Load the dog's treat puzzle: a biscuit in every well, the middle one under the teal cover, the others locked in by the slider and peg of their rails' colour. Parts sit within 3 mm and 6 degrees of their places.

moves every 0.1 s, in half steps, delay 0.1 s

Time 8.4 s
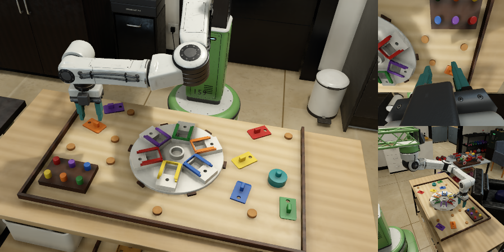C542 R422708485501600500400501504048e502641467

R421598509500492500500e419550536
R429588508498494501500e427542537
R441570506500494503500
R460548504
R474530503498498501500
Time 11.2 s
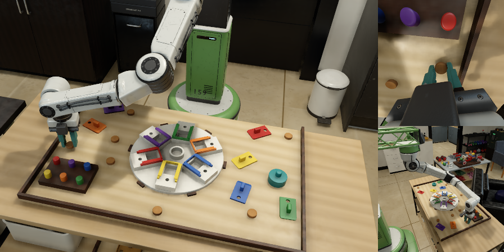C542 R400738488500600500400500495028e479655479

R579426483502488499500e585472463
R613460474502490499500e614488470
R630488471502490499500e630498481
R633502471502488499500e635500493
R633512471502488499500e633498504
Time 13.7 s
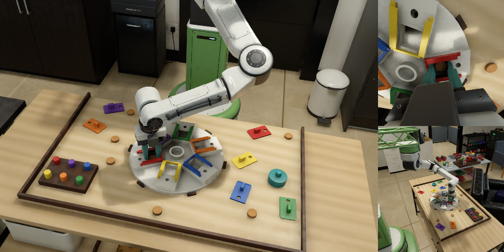C542 R473735471500600500404500471031e551650482

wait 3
R500490500
R497478500500500500516
R482472499e488486484
R460472501e466490476
R429482500e437500469
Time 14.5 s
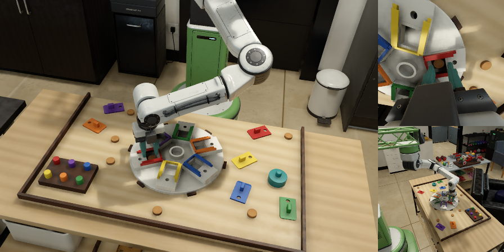C542 R471731471500600500404500471031e550648481

R403492500
R390502500
R393506501
R409516501e408516487
R429522500e425512493
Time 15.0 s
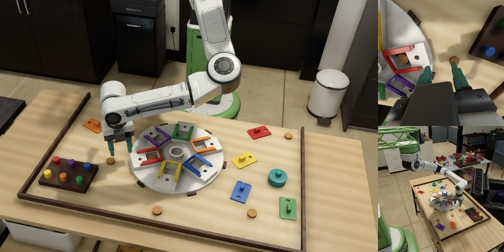C542 R445731471500600500404500471047e528652474

R459524500
R484522500
R497514500
R500506500500500500500
hold
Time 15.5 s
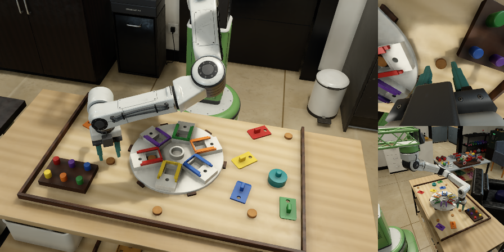C542 R437736471500600500404500471047e517655473

hold
R500510503
R498522501
R500526500
R502520499500500500476
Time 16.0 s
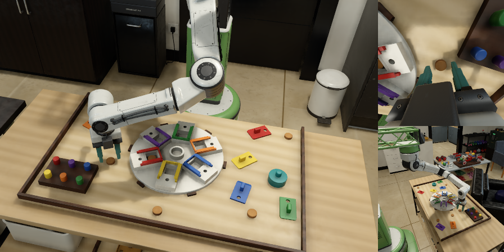C542 R437739471500600500404500471047e517656474

R500512500
R500506500
hold
hold
hold
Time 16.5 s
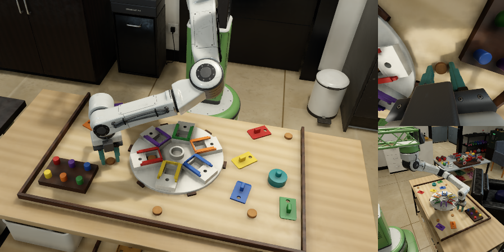C542 R437742471500600500404500471033e516658475

hold
hold
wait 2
R500484500
R504464502e508480488
R521436504e530464484
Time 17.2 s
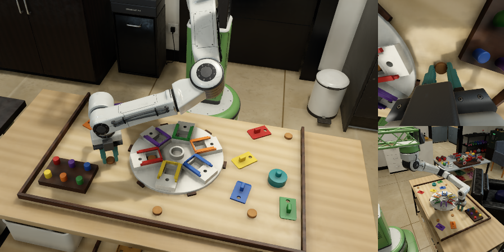C542 R438739471500600500404500471028e516657475

R546420507e557460488
R581438509e588466501
R610472513e608476517
R621494514e619482531
R624504514e616482540
